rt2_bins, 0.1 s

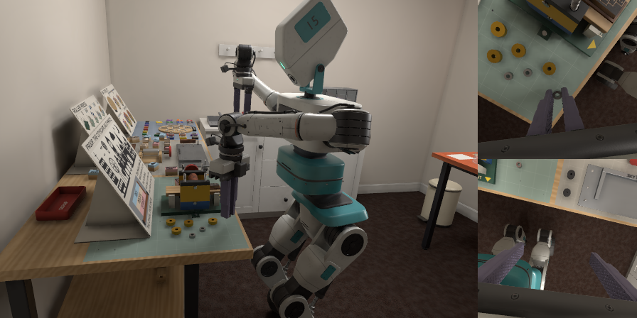R 261 -217 1082, 0 0 -100, 0 -100 0, 128. L 439 256 894, 0 0 -100, -80 -60 0, 17. Base. Camera 677 1054 1327, -30 -90 -31, -95 29 5

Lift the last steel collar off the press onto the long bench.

0 128 128 128 128 128 128 0 128 128 120 128 128 128 255 128 128 128
